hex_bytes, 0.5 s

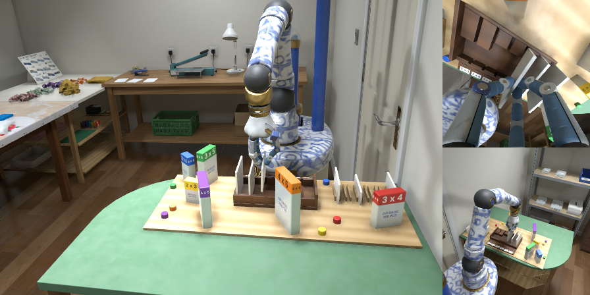R 97 462 1006, 4 100 5, -98 3 19, 2, tips 0 -12 146, 7 5 145, -5 5 145. Base. Camera 596, -2 38 92, 100 5 0

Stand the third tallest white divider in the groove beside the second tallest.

7F77FF8728528257FAFFF800800800800800800800800800800800800
